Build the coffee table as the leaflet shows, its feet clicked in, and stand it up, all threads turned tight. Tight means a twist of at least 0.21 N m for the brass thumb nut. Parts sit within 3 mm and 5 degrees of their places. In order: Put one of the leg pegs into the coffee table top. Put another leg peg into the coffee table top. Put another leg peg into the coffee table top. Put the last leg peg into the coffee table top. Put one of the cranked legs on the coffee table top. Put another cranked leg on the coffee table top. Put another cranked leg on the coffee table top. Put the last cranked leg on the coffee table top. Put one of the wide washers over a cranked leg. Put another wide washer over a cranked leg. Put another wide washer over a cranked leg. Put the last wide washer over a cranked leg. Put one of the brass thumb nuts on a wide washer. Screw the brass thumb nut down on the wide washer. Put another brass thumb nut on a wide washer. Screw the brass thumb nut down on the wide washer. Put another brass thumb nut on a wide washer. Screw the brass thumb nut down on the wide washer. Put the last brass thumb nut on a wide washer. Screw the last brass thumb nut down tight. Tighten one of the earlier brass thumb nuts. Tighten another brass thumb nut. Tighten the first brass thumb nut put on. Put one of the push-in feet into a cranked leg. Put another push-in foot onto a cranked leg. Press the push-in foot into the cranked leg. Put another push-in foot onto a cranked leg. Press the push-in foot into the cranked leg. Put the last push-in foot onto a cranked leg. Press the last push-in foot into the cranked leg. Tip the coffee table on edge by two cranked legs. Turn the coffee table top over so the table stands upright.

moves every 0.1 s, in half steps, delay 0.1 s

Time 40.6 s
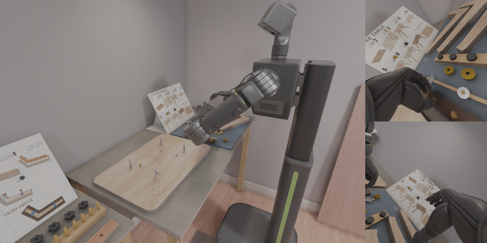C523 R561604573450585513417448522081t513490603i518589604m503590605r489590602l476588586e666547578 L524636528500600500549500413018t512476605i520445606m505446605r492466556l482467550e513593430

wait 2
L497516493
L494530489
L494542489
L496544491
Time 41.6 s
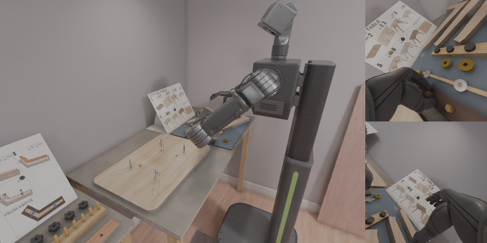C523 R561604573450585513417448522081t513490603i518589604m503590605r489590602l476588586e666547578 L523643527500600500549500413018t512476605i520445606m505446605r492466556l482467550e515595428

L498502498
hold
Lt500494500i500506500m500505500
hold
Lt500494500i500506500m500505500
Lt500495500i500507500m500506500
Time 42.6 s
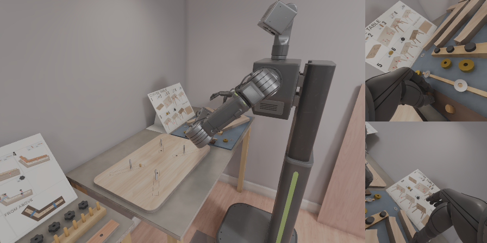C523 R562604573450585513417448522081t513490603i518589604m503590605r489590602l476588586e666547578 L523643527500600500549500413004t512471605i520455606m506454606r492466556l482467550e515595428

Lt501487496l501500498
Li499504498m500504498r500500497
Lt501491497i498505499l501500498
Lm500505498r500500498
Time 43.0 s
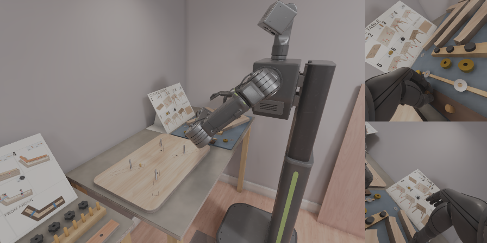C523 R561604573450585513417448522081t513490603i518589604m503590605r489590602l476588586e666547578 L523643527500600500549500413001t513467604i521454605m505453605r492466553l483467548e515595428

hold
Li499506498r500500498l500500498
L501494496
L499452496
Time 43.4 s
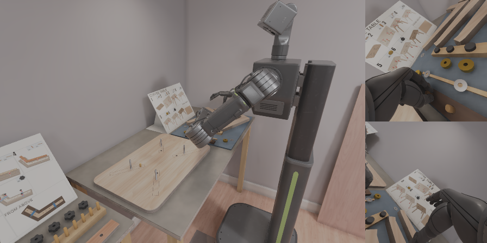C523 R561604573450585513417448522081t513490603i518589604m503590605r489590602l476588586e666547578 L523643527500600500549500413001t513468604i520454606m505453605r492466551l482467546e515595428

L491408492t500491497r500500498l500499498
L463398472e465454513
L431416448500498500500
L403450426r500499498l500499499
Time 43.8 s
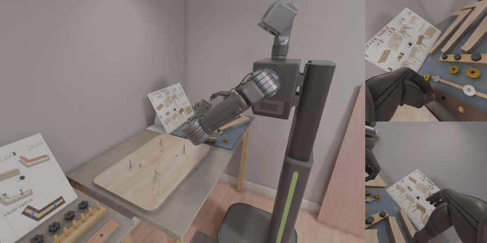C523 R562604573450585513417448522081t513490603i518589604m503590605r489590602l476588586e666547578 L518628523500600500550500413001t513468604i521455606m505453605r492467549l482466544e509589424

L388478414498496500500
L378494410
L376502410500496500500
L377504408
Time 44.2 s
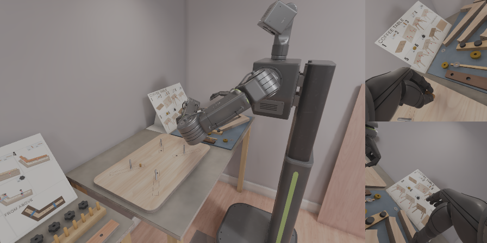C523 R561604573450585513417448522081t513490603i518589604m503590605r489590602l476588586e666547578 L500625511500600500551500414001t513468604i521455606m505453605r492466548l482465543e506583413

L379504408500496500500r500499499
L379504408e492462463
L384514414500496500500e493470476
L410554434e499494496
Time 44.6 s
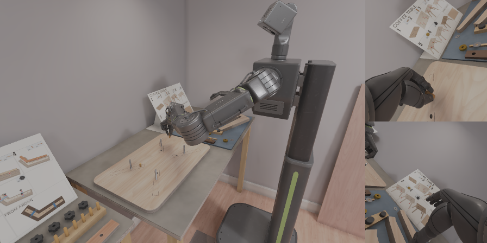C523 R561604573450585513417448522081t513490603i518589604m503590605r489590602l476588586e666547578 L479625496500600500553500415001t513468604i521455606m505453605r492465547l482465543e506576400

L442588455
L472580478
L490548490
hold
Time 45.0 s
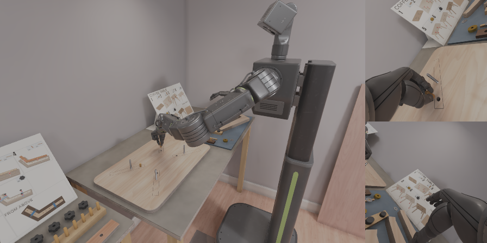C523 R561604573450585513417448522081t513490603i518589604m503590605r489590602l476588586e666546578 L469636489500600500554500416001t513468604i521455606m505453605r492465547l482465543e507576397

hold
hold
hold
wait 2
L500504500
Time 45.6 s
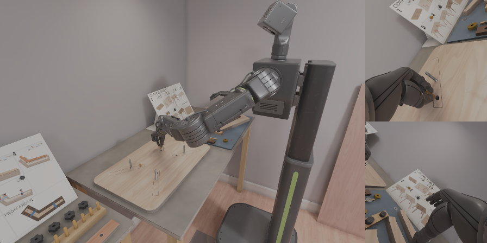C523 R561604573450585513417448522081t513490603i518589604m503590605r489590602l476588586e666546578 L469637488500600500554500416001t513468604i521455606m505453605r492465547l482465543e507577397

hold
hold
Li498506497r499499500
hold
hold
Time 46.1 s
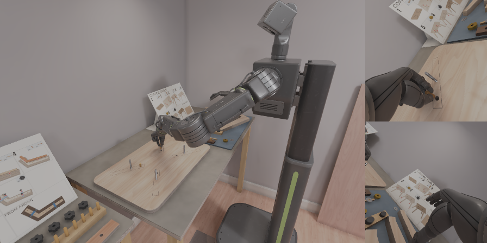C523 R561604573450585513417448522081t513490603i518589604m503590605r489590602l476588586e666546578 L469637489500600500554500416001t513468604i521455606m505453605r492465547l482465543e507577398

L500506498
L501510496
L501514496
L501516496
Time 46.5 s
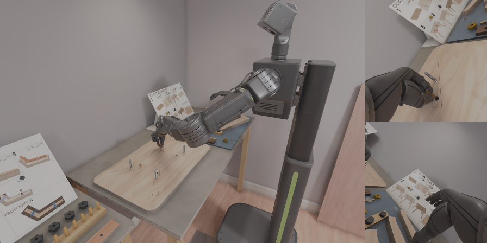C523 R561604573450585513417448522081t513490603i518589604m503590605r489590602l476588586e666546578 L469638489500600500554500416001t513468604i520455605m505453605r491464547l482465543e507577398

L500518498
L498518498
L498518498
L499516496
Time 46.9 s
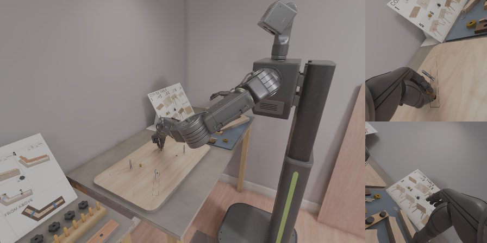C523 R561604573450585513417448522081t513490603i518589604m503590605r489590602l476588586e666546578 L470640489500600500554500416001t513468604i520455605m505453605r491464547l482465543e507578398

L499516496
L498516498
L500516498
L500512498
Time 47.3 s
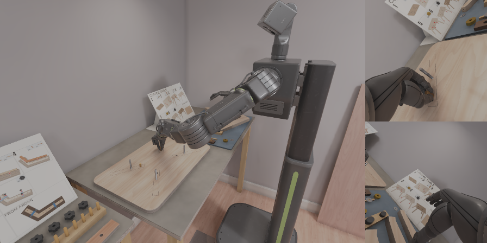C523 R561604573450585513417448522081t513490603i518589604m503590605r489590602l476588586e666546578 L469643488500600500554500416001t513468604i520455605m505453605r491464547l482465543e508579399

hold
hold
hold
Lt500494498i499504499m500503499
Lt500498500i500501500m500501500
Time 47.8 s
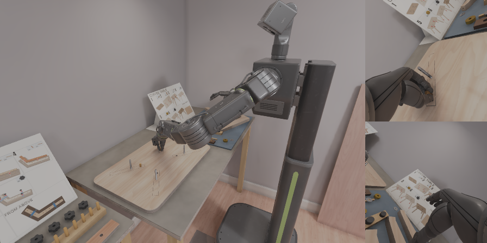C523 R561604573450585513417448522081t513490603i518589604m503590605r489590602l476588586e666546578 L470644489500600500554500416001t513468604i520455605m505453605r491464547l482465543e508580399

Lt500501500i500499500m500499500
Lt500501500m500499500
Lt500502500i500498500m500498500
Lt500502500i500497500m500497500
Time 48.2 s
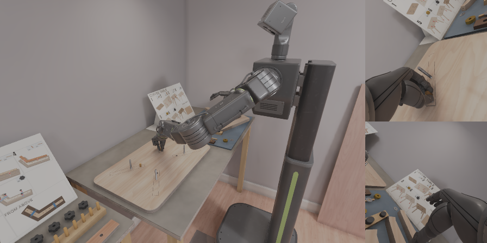C523 R561604573450585513417448522081t513490603i518589604m503590605r489590602l476588586e666546578 L470644488500600500554500416004t512469605i521453605m505452606r491464547l482465543e508580399

Lt500506500i500493500m500493500r500500501l500500501
Li499493500r500501504l500501503
Lr500501503
Lm500499500r500501505l501501504
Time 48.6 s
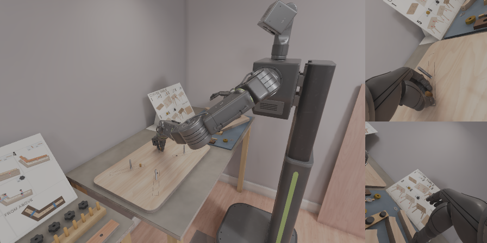C523 R561604573450585513417448522081t513490603i518589604m503590605r489590602l476588586e666546578 L470644489500600500554500416016t512475605i520446605m505446606r491465549l482466545e508580399

Lr500500503l500500503
Lr500499503
L498500498r500500502l500500501
L498484498l500500501
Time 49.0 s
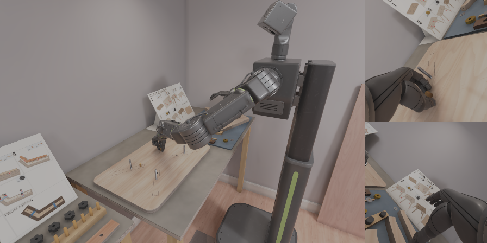C523 R561604573450585513417448522081t513490603i518589604m503590605r489590602l476588586e666546578 L470644489500600500554500416018t512475605i520445606m505445606r491465553l481466548e508580399

L498462498
L499440496r500501501l501500501
L508426502498500498500
L536424524494500490500
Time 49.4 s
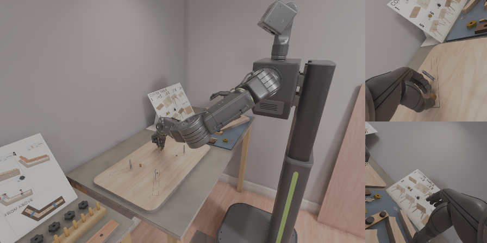C523 R561604573450585513417448522081t513490603i518589604m503590605r489590602l476588586e666546578 L470638489500600500554500416018t512476605i520445606m505445606r491465554l481466549e507578398

L570432548487500483500l500501501
L597448570484502478500
L614462580481502475500e475506607
L624476582481502475500e478508620
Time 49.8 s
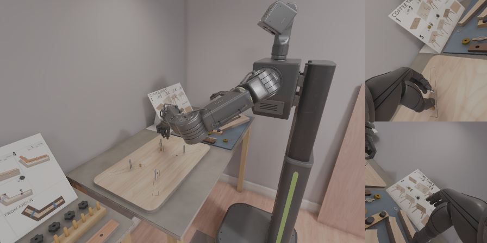C523 R561604573450585513417448522081t513490603i518589604m503590605r489590602l476588586e666546578 L479626495507600494553491416018t512476605i520445606m505445606r491466555l482467550e505575401

L628484579484502478500e477490624
L632500571e481482619
L636512562499504496500e485478609
L640526553510506510500e501504598
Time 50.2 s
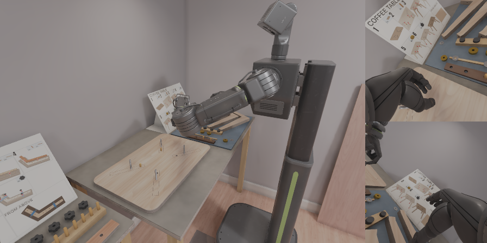C523 R561604573450585513417448522081t513490603i518589604m503590605r489590602l476588586e666546578 L502623509519597485551477417018t512476605i520445606m505445606r491466555l482467550e501574416

L640534544520506523500e519534592
L631542538525506528500
L612546530525504528500
L574546518519502518500
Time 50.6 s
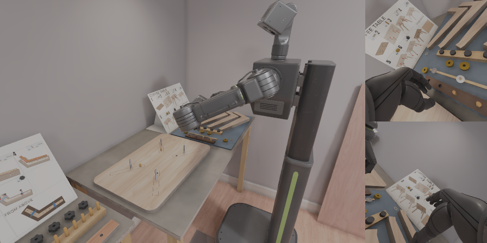C523 R562604573450585513417448522081t513490603i518589604m503590605r489590602l476588586e666547578 L525628518509599492550488414018t512476605i520445606m505445606r491466555l482467550e502577427

L539544508
L512532501
hold
hold
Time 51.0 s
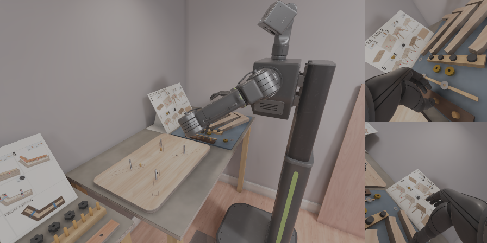C523 R561604573450585513417448522081t513490603i518589604m503590605r489590602l476588586e666547578 L534635522501600500549499413018t512476605i520445606m505445606r491466555l482467550e507585430

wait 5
L499502496
hold
hold
L495516493
L494530490502500502500
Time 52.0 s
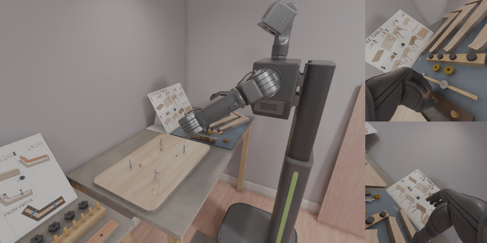C523 R561604573450585513417448522081t513490603i518589604m503590605r489590602l476588586e666547578 L534636521501600500549499413018t512476605i520445606m505445606r491466555l482467550e507585430

L494542490
L496542491e514514530
L497530493
L499518496
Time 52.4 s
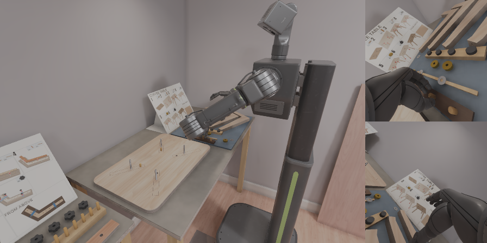C523 R561604573450585513417448522081t513490603i518589604m503590605r489590602l476588586e666547578 L533641520500600500549500413018t512476605i520445606m505445606r491466555l482467550e508587429

hold
hold
hold
Lt500496500i500503500m500503500
Lt500494500i500506500m500506500
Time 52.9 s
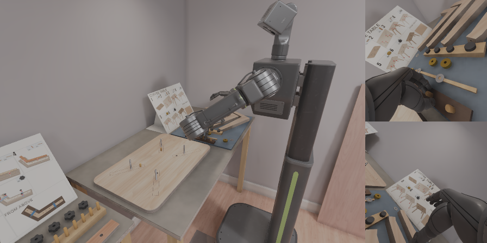C523 R561604573450585513417448522081t513490603i518589604m503590605r489590602l476588586e666547578 L533643520500600500549500413018t512475605i520445606m505445606r491466555l482467550e508587429

Lt500494500
Lt500494500i500506500m500506500
Lt500495500i500506500m500506500
Li500506500m500506500
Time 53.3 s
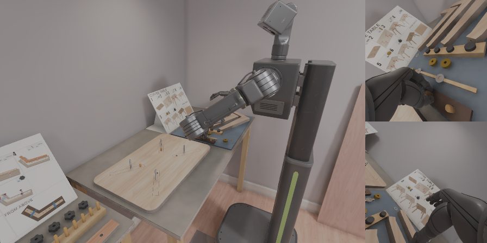C523 R561604573450585513417448522081t513490603i518589604m503590605r489590602l476588586e666547578 L533643520500600500549500413005t512469605i520452606m505452606r491466555l482467550e508587429

Lt500496499i500502499m500502499
Lt501490497i499503498m500502498r500500499l501499499
Lt501490496r500500497l501500498
Lt501492497l501500498
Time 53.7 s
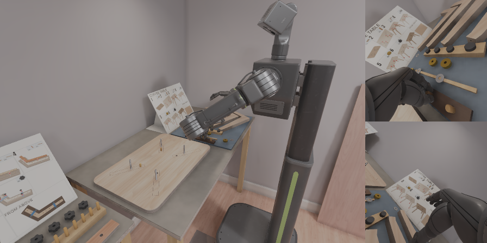C523 R561604573450585513417448522081t513490603i518589604m503590605r489590602l476588586e666547578 L533643520500600500549500413002t513468605i520453606m505453606r491466554l482467549e508587429

Li499504498l500500498
Lt501494498r500500498l500500498
hold
Lr500500498l500500498
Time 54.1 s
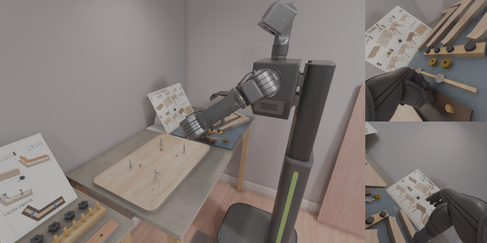C523 R561604573450585513417448522081t513490603i518589604m503590605r489590602l476588586e666547578 L533643520500600500549500413002t513468605i520452605m505453606r491466552l482467547e508587429

hold
L499474496
L499426496t501493498m500503498r500499499l500499499
L484398478
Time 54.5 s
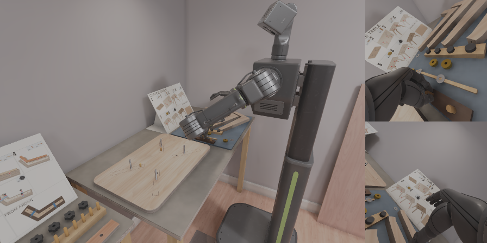C523 R561604573450585513417448522081t513490603i518589604m503590605r489590602l476588586e666547578 L533641520500600500549500413002t513468605i520452605m505453606r492466550l482467545e508587429

L460404446t501492497i499505499m500504498r500499499e467448483
L435434414t501491497r500499499l500499499e469446444
L417466392498498500500m499504498r500499498e478450413
L409488382i498506498l500499498e491454400
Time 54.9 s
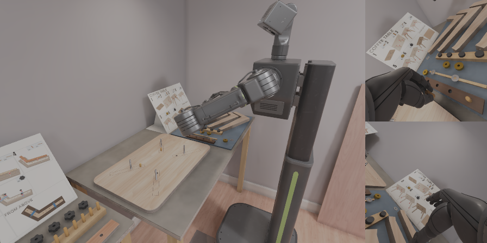C523 R561604573450585513417448522081t513490603i518589604m503590605r489590602l476588586e666547578 L524625509499600500549501413002t513467604i521452606m506453605r492465549l481465544e502576415

L405500379e500452394
L405502379500498500500e510450398
L405504379e519450404
L405504379500496498500e525450411
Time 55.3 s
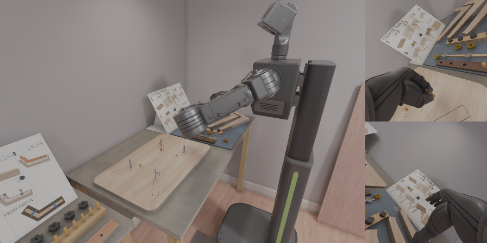C523 R561604573450585513417448522081t513490603i518589604m503590605r489590602l476588586e666547578 L508624489500600500550500414001t513467604i520453606m505454605r492465548l481465543e505566391

L406504377e529448420
L406502377
L407502380500498500500
L405502379
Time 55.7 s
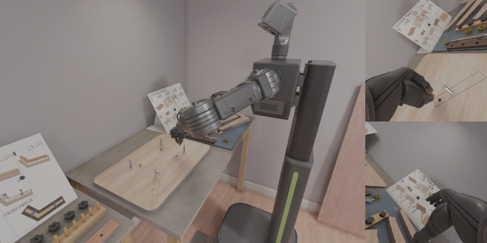C523 R561604573450585513417448522081t513490603i518589604m503590605r489590602l476588586e666547578 L494625471500600500552500414001t513467604i520453606m505454605r492465548l481465543e510558378

L405504379498498500500
L404504377498498500500
L404508377t500491497m500503499r500499499
L419532392
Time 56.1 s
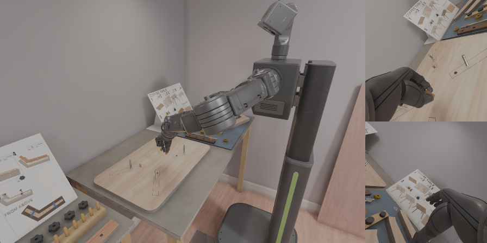C523 R561604573450585513417448522081t513490603i518589604m503590605r489590602l476588586e666547578 L478625450500600500553500415001t513467604i520453606m505454605r492465547l481465543e518551368

L441576422500500500500
L465590454
L483566476498500500500
hold
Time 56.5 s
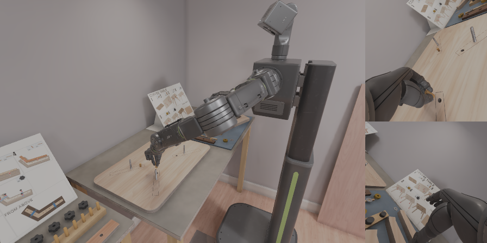C523 R561604573450585513417448522081t513490603i518589604m503590605r489590602l476588586e666547578 L468635438500600500554500416001t513467604i520453606m505453605r492464547l481465543e518552367

hold
hold
L495504493
hold
